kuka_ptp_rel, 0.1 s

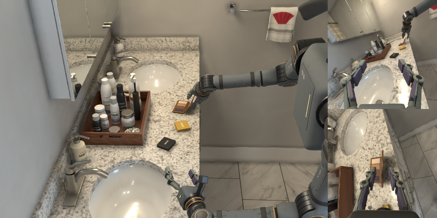R joints -6 48 89 6 -68 122, 463 -609 72, 28 -62 -73, -85 19 -49, 34. L joints 2 -3 81 93 -70 -123, 506 -19 139, 35 -94 4, -85 -34 -41, 84. Torso joints 890. Camera 446 1049 1106, 8 -83 -55, -100 -7 -4

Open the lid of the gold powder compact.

R: PTP_REL {A1 1.59, A2 -2.03, A3 0.91, A4 -0.22, A5 -3.37, A6 -4.06}
R: GRIP(74.0)
L: PTP_REL {A1 0.07, A2 -0.02, A3 -0.10, A4 -0.02, A5 0.01, A6 -0.01}
